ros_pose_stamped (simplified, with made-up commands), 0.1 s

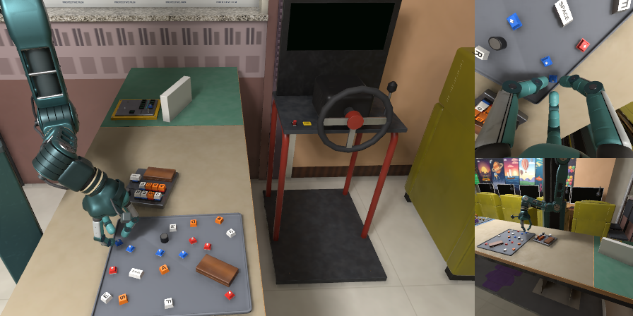R 73 -308 845, 0 0 -100, -92 40 0, 23, tips 0 -20 152, 17 10 153, -17 10 152. Base. Camera -61 -949 1495, 50 64 -58, 79 -62 1
pose: {position: {x: 0.0731, y: -0.3085, z: 0.8447}, orientation: {x: -0.547, y: 0.837, z: -0.001, w: 0.001}}
gripper: {position: 0.0228}
thumb: {thumb_x: 0.0000, thumb_y: -0.0197, thumb_z: 0.1523}
index: {index_x: 0.0171, index_y: 0.0099, index_z: 0.1526}
middle: {middle_x: -0.0170, middle_y: 0.0098, middle_z: 0.1521}
base: {forward: 0.0000, left: 0.0000, turn_left: 0.000}

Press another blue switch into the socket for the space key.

pose: {position: {x: 0.0735, y: -0.3082, z: 0.8427}, orientation: {x: -0.547, y: 0.837, z: -0.001, w: 0.000}}
gripper: {position: 0.0229}
index: {index_x: 0.0168, index_y: 0.0103, index_z: 0.1518}
middle: {middle_x: -0.0168, middle_y: 0.0103, middle_z: 0.1521}
base: {forward: -0.0001, left: 0.0000, turn_left: 0.000}
